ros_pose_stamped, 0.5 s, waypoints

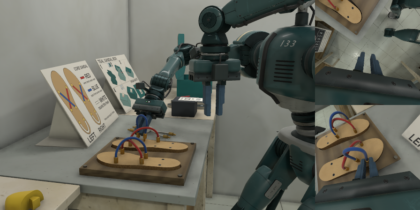R 516 -158 56, 51 49 -71, 70 -72 0, 11. L 416 181 200, -1 1 -100, -99 11 1, 18. Base. Camera 757 845 375, -28 -93 -21, -96 29 0
right_pose: {position: {x: 0.5162, y: -0.1584, z: 0.0564}, orientation: {x: -0.856, y: -0.347, z: -0.355, w: 0.143}}
right_gripper: {position: 0.0109}
left_pose: {position: {x: 0.4161, y: 0.1810, z: 0.2002}, orientation: {x: -0.669, y: 0.743, z: 0.007, w: 0.002}}
left_gripper: {position: 0.0179}
base: {forward: 0.0000, left: 0.0000, turn_left: 0.000}

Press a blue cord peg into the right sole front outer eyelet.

right_pose: {position: {x: 0.5154, y: -0.1587, z: 0.0392}, orientation: {x: -0.860, y: -0.348, z: -0.345, w: 0.141}}
right_gripper: {position: 0.0000}
left_pose: {position: {x: 0.4162, y: 0.1812, z: 0.2001}, orientation: {x: -0.669, y: 0.743, z: 0.007, w: 0.002}}
base: {forward: 0.0001, left: 0.0002, turn_left: 0.000}
